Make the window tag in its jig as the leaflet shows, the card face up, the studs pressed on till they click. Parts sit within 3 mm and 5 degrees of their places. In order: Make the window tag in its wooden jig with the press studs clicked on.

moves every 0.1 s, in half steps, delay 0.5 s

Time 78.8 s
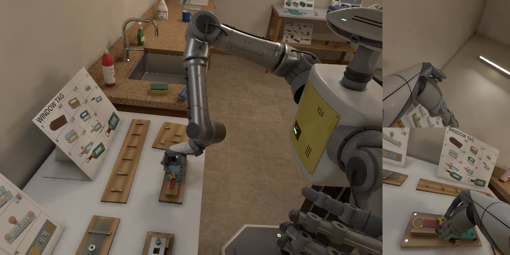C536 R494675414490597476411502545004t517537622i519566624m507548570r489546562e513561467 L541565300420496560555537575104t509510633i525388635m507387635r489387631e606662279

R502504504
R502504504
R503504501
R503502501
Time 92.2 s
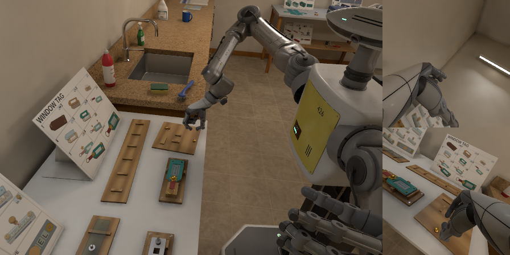C536 R514672480500598481400499495005t517536622i518566623m507547580r489544571e571570553 L541565300420496560555537575104t509510633i525388635m507387635r489387631e606662280

hold
hold
R504498498
hold
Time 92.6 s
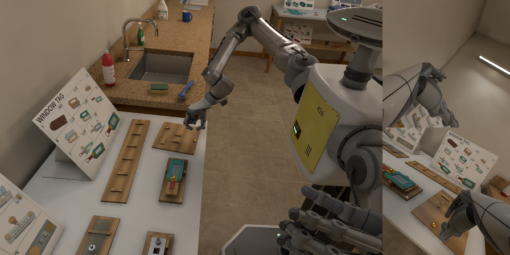C536 R514673481500598482400499495005t517536622i518566623m507547580r489544571e571571553 L541565300420497560555537575104t509510633i525388635m507387635r489387631e606662280

hold
hold
R502510495
R502522487
R501532486
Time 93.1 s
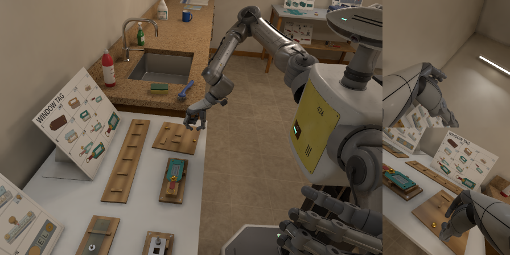C536 R514673481500598482400499495005t517536622i518566623m507547580r489544571e571571553 L541565300420497560555537575104t509510633i525388635m507387635r489387631e606662280

R501534486
R502530487501502502500
R502526492
R503520496
R502512499500500500500
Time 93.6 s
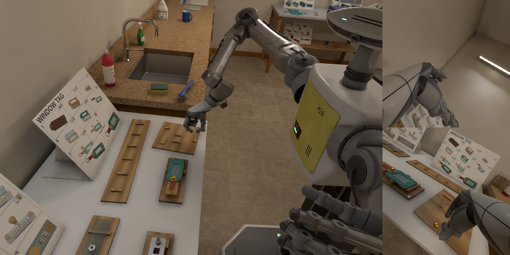C536 R514677479500598482400499495005t517536622i518566623m507547580r489544571e567574552 L541565300420497560555537575104t509510633i525388635m507387635r489387631e606662280

R503508501
hold
hold
hold
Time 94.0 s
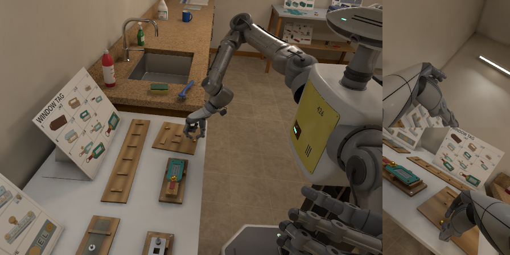C536 R514683477500599483400499496005t517536622i518566623m507547580r489544571e563579551 L541565300420497560555537575104t509510633i525388635m507387635r489387631e607662280

Rt500504500i500497500
Rt501505500i501496500
Rt501505500i501496500
Rt501505500i501495500
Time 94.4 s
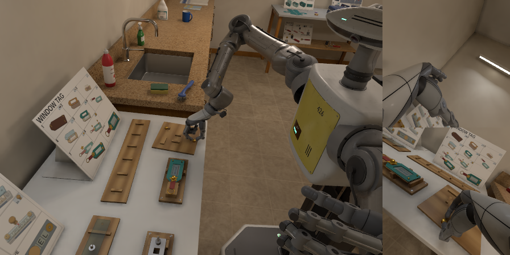C536 R514684477500598483400499496005t517536622i518566623m507547580r489544571e562580551 L541565300420497560555537575104t509510633i525388635m507387635r489387631e607662280

Rt501505500i500495500
Rt500503499i500498499
Rt501506497i501495497m500500498r500500498
Ri501494496m500500496r500500497
Rt501508497i501493497r500500497
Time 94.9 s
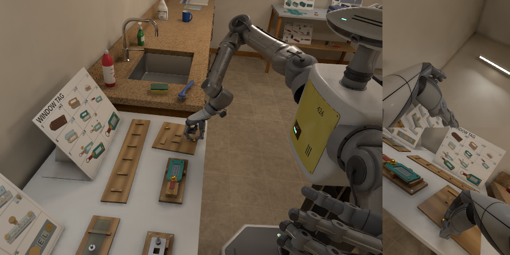C536 R514684477500598483400499496000t518541623i519563624m507547580r489544571e562580551 L541565300420497560555537575104t509510633i525388635m507387635r489387631e606662280

Rt501508497m500500497r500500497
R502496499t501508497m500500497r500500497
R502494499t501508497m500500497r500500497
R503490501
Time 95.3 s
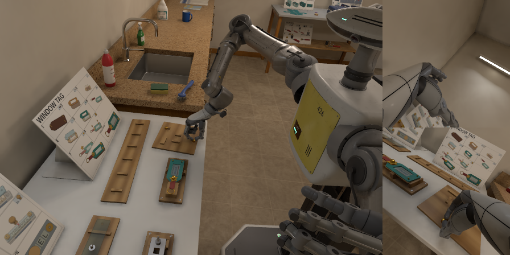C536 R514684477500598483400499496000t518541623i519563624m507547578r489544569e562580551 L541565300420497560555537575104t509510633i525388635m507387635r489387631e606662280

R503484501t501507497m500500497r500501497
R503478501
R502474499t501507497i501492496m500500497r500501497
R502474499
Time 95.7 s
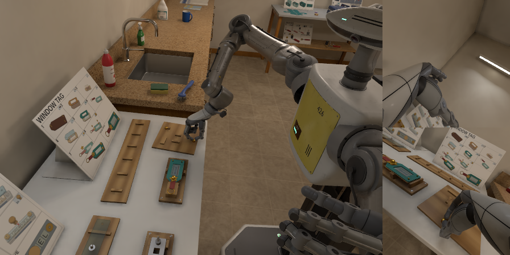C536 R514683477500599483400499496000t518541623i519563624m507547573r489544565e562579551 L541565300420497560555537575104t509510633i525388635m507387635r489387631e606662280

R500476500t500507497m500501498r500501498
R501482502
hold
hold
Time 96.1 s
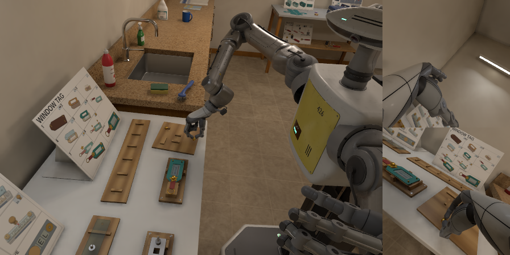C536 R514679477500599483400499496000t518541623i519563624m507547570r489545562e564577551 L541565300420497560555537575104t509510633i525388635m507387635r489387631e606662280

hold
R497484490e488488491
R488468477496502500500
R472466452484506500500
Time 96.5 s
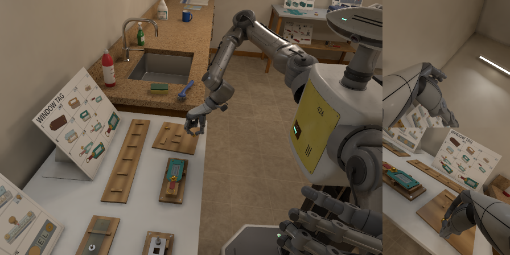C536 R514676477500599483400499496000t518541623i519563624m507548568r489546560e566574552 L541565300420497560555537575104t509510633i525388635m507387635r489387631e606662280

R457474432474508498500
R449486418472510499500t500507497m500501499r500501500
R446494413480510501500t500507497
R448502408498510501500t500507498e399530434
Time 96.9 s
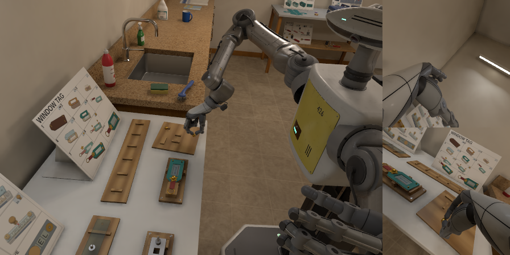C536 R513673475500598482400499496000t518541623i519563624m507548568r489546560e564572551 L541565301420497560555537575104t509510633i525388635m507387635r489387631e606662279

R450506407516508500500t500507498e380524403
R454512411525508500500t500507497e382518391
R461518423525508500500t500507497
R476520447518506499500t500508497
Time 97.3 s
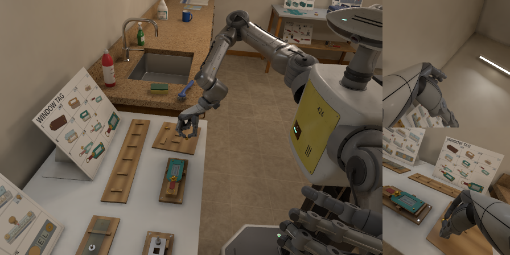C536 R501670456498594466400500504000t518541623i519563624m507549568r489546560e553577545 L541565301420497560555537575104t509510633i525388635m507387635r489387631e606662279

R489520472510504501500t500508497
R497512490t500507497
Rt500507497
Rt500508497
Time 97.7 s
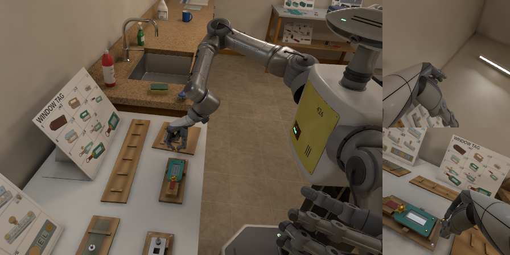C536 R492673440498598481400500509000t518541623i519563624m507549568r489547560e530581525 L541566300420497560555536575104t509510633i525388635m507387635r489387631e607662279

Rt500508497
Rt500507497
R508498502t500507497
R513498502t500507497
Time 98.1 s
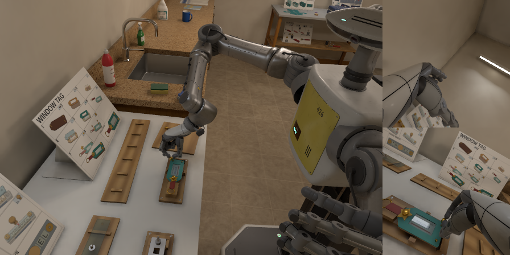C536 R491675437497599483401499511000t518541623i519563624m507549568r489547560e525584519 L541565300420497560555537575104t509510633i525388635m507387635r489387631e607662279

R513500502t500507497
R508502502t500507497
R505504502t500507497
R503506501t500507497
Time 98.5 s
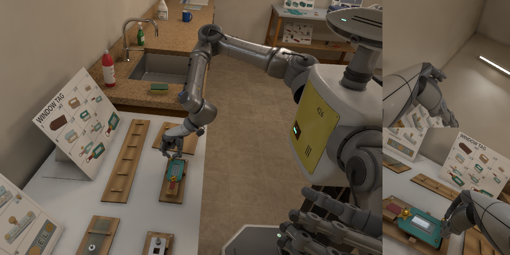C536 R491675437497599483401499510000t518541623i519563624m507549568r489547560e525584519 L541565300420496560555537575104t509510633i525388635m507387635r489387631e607662279

R503506501t500507497
R501504502t500507497
R502504504t500507497
R502506504t500507497
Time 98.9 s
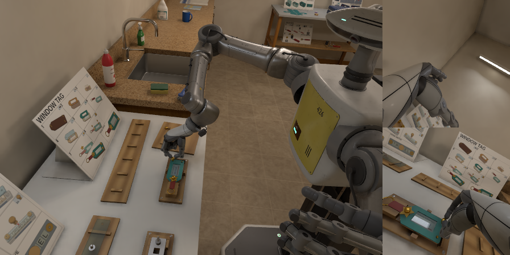C536 R493676437497599483401499510000t518541623i519563624m507549568r489547560e526584519 L541565300420496560555537575104t509510633i525388635m507387635r489387631e607662279

R501506502t500507497
R503508501t499508498
R503510501t499508498
R503514501t499508498
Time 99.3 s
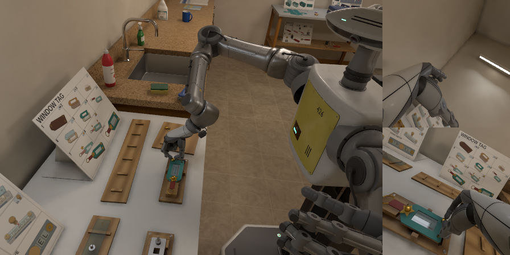C536 R493677437497599483401499510000t518541623i519563624m507549568r489547560e525585519 L541565300420496560555537575104t509510633i525388635m507387635r489387631e607662279

R503516501499500498500t499508498
R503516501t499508498
R504516503
hold
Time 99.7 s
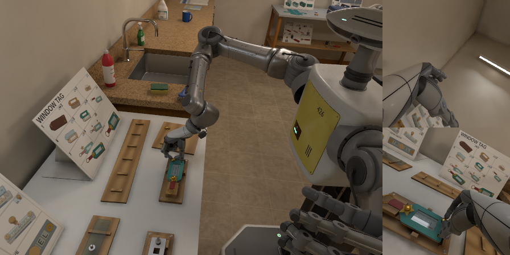C536 R493678437497599483401499510000t518540623i519562623m507549568r489547560e525586519 L541565300420496560555537575104t509510633i525388635m507387635r489387631e606662279

hold
R504504503t500504499i500497499
R504496503t500500501i500499500
R503494501t500499500i500501500
R503494501
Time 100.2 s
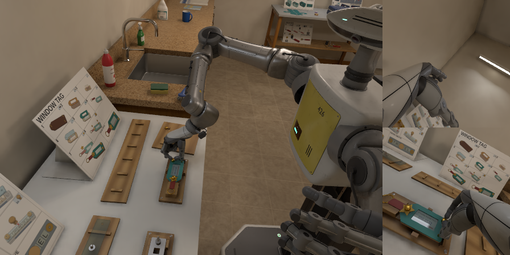C536 R492678437497598482401499510000t518540622i519563623m507549568r489547560e525586519 L541565300420496560555537575104t509510633i525388635m507387635r489387631e606662279

R503492501t500498500i500502500
R503488505t500498499m500499505r500498505
R499476519500502500500t499496500i499503501m500498508r500499506
R498466538498506501500i500501501m500498508r500499506
R497466565490524503500i500501500m500498505r500499506
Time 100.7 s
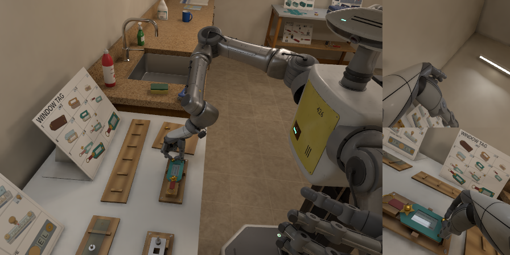C536 R492678437498598483401500510000t518540623i519563623m507549568r489547560e525586519 L541565300420497560555536575104t509510633i525388635m507387635r489387631e606662279

R496472586481544503500m500499504
R496482593471552509500m500500502r500499503e566506571
R496488589465552515500m500501502e568510568
R498494585465552519500m500501502
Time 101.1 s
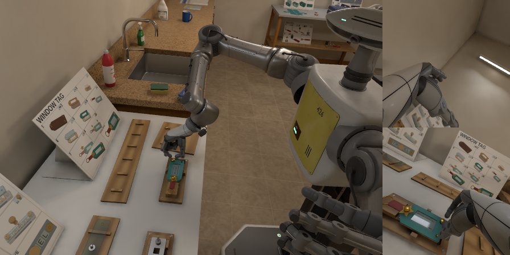C536 R492673441497598483401499512004t517536622i518566624m507547575r489545566e528582523 L541565300420496560555536575104t509510633i525388635m507387635r489387631e607662279

R499496582469554519500r500500501
R499500582481558515500
R495500584494562506500
R490500578509560491500
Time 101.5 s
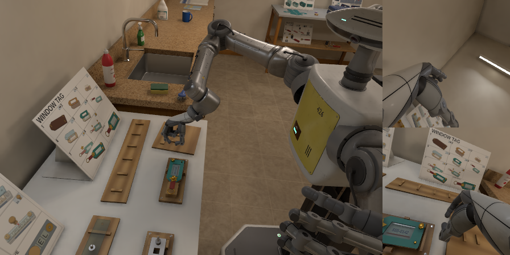C536 R491669456486594470408499540005t517535623i519566624m507546578r489544570e541582537 L541565300420496560555537575104t509510633i525388635m507387635r489387631e606662279

R488500570517558477500
R488502563520554466500
R488504559518552461500
R490508553512550464500
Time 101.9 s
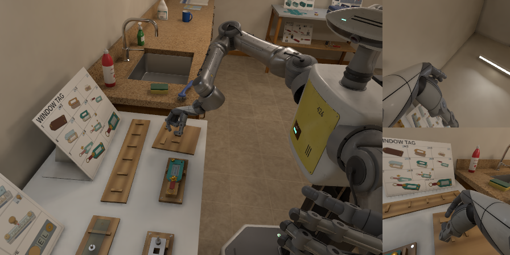C536 R489668472462585464431500572005t517535623i519566624m507547580r489544571e550586544 L541565301420496560555537575104t509510633i525388635m507387635r489387631e606662279

R491512546509546470500
R493516533506536481500
R495516521502522492500
R499508510501510497500
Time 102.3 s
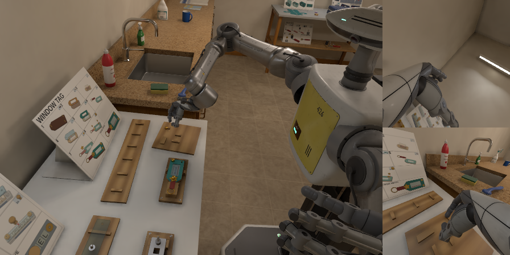C536 R487669488467594487465500594005t517535623i519566624m507547580r489544571e544586540 L541565300420497560555537575104t509510633i525388635m507387635r489387631e606662279

R502502504
hold
hold
R496510500
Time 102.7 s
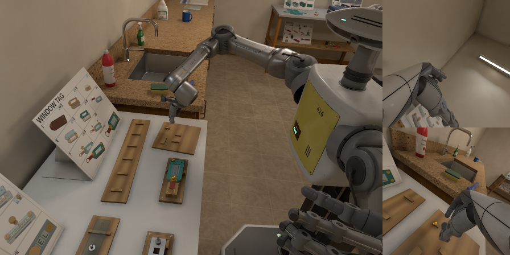C536 R486672497482598499494500600005t517535623i519566624m507547580r489544571e540589536 L541565300420497560555537575104t509510633i525388635m507387635r489387631e607662279

R490522499
R488532499
R487532500
R491530500
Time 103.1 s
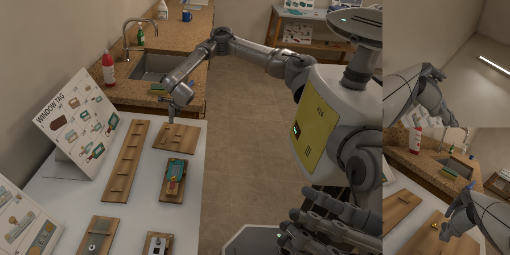C536 R485673498483599500496499600005t517535623i519566624m507547580r489544571e540589536 L541565300420497560555537575104t509510633i525388635m507387635r489387631e607662279

R494524501
R498520501
R500514500
R500508500
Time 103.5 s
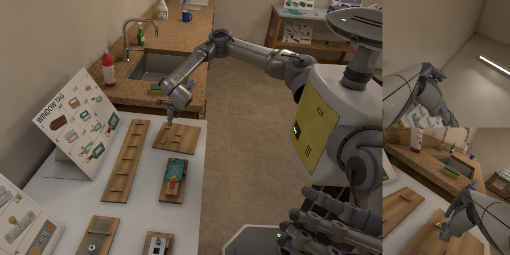C536 R483679498483599500496499600005t517535623i519566624m507547580r489544571e538593534 L541565300420497560555537575104t509510633i525388635m507387635r489387631e607662279

R500504500
hold
hold
Rt501502500i500499500
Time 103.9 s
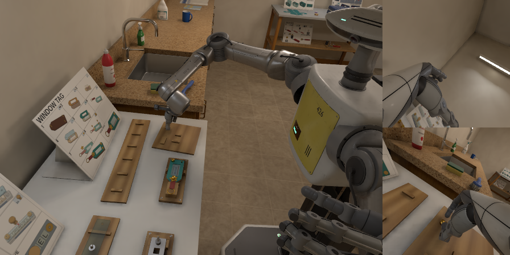C536 R482683498483599500496499600005t517535623i519566624m507547580r489544571e537596533 L541565300420497560555537575104t509510633i525388635m507387635r489387631e607662279

Rt501505500i500495500
Rt501506500
R503498501t501506500i500495500
Rt501502500i501495500
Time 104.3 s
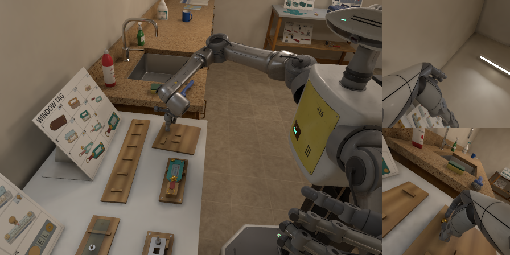C536 R481684498483599500496499600005t517535623i519566624m507547580r489544571e537596533 L541565300420497560555537575104t509510633i525388635m507387635r489387631e607662279

Rt500503499i500497499r500500499
Rt501506497i501495497m500500497r500500497
Rt501506497
Rt501508497i501494497m500500496r500500497
Rt501508497i501493497m500500497r500500497
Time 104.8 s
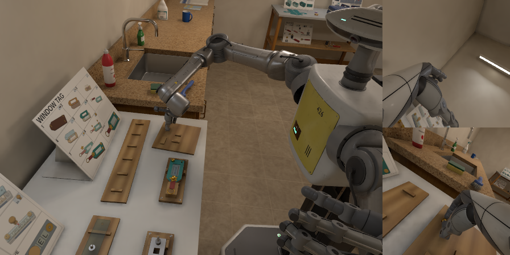C536 R481684498483599500496499600000t518540623i519562624m507547580r489544571e537596533 L541565300420497560555537575104t509510633i525388635m507387635r489387631e607662279

R501496502t501508497m500500497r500500497
R501494502t501508497m500500497r500500497
R503492501
R503486501t501508497m500500497r500501497
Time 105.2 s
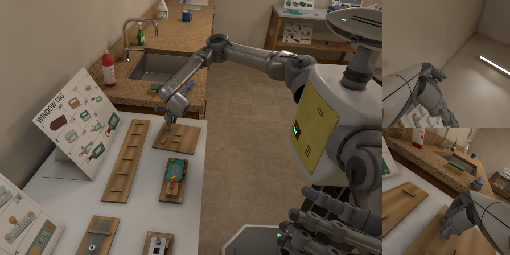C536 R481684498483599500496499600000t518540623i519562624m507547577r489544569e537596533 L541565300420497560555537575104t509510633i525388635m507387635r489387631e607662279

R503480501
R503476501t501508497m500500497r500501497
R503474501e498478501
R501474502t501508497m500501498r500501498e498478501
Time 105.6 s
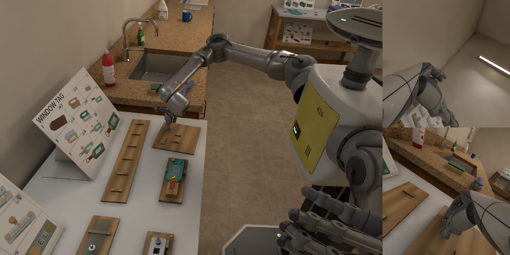C536 R481683498483599500496499600000t518540623i519562624m507547573r489544565e537596533 L541565300420497560555537575104t509510633i525388635m507387635r489387631e607662279

R500478500e499488503
R502486499
hold
R501498502
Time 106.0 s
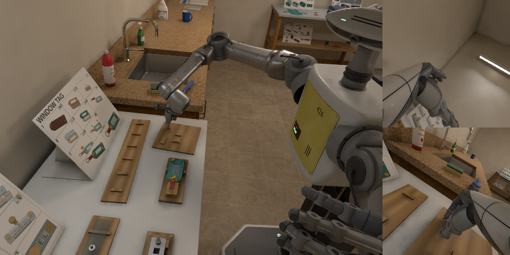C536 R482679498483599500496499600000t518540623i519562624m507547570r489545562e537592534 L541565300420497560555537575104t509510633i525388635m507387635r489387631e606662279

hold
hold
hold
R507486492499492503500
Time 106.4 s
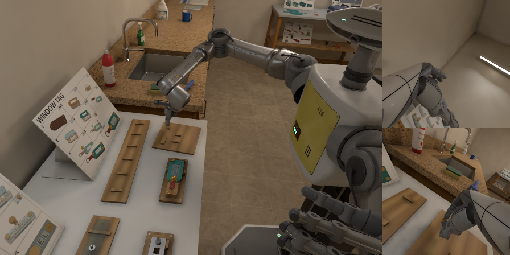C536 R482676498483599500496499600000t518540623i519562624m507548569r489546560e537591534 L541565300420496560555537575104t509510633i525388635m507387635r489387631e607662279

R509474479500482504500
R516470457499466510500
R524476439496452518500
R529482428493448524500
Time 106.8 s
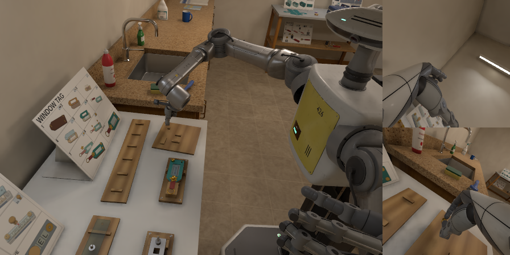C536 R481676498483599500496499600000t518540623i519562624m507548569r489546560e537591534 L541565300420497560555537575104t509510633i525388635m507387635r489387631e607662279

R530488425489448526500
R527494424487448523500
R528498421487448518500
R529500419491446509500
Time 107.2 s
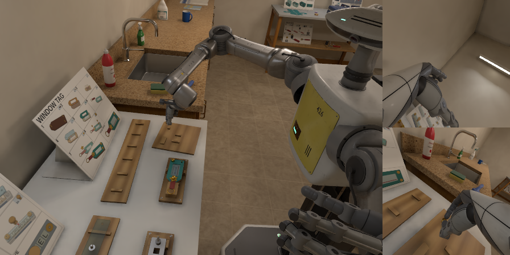C536 R484671489477597494474499597000t518541623i519562624m507548569r489546560e539587536 L541565300420496560555537575104t509510633i525388635m507387635r489387631e607662279

R527502415498446501500
R524502414508446493500e472492474
R524504414516448487500e457484457
R521506416522448486500
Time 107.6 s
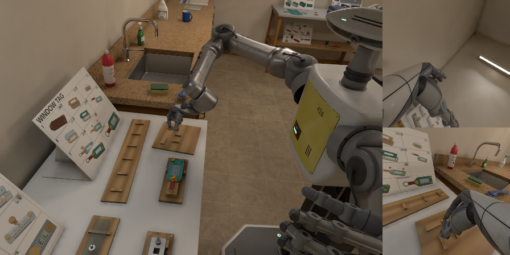C536 R489669473466591477441499581000t518541623i519562624m507548569r489546560e542587538 L541565300420496560555537575104t509510633i525388635m507387635r489387631e606662279

R520508419525448487500
R520514428522450490500
R520514439515456494500
R517516459508468498500
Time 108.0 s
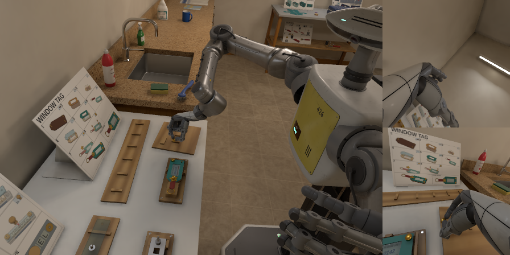C536 R494670455480594471415499553000t518541623i519562624m507548569r489546560e537586533 L541565300420497560555537575104t509510633i525388635m507387635r489387631e606662279

R511514478502480499500
R505508493500490500500t500507498m500501499r500501500
Rt500505499i501495498m500500501r500500501
Rm500500503r500499503
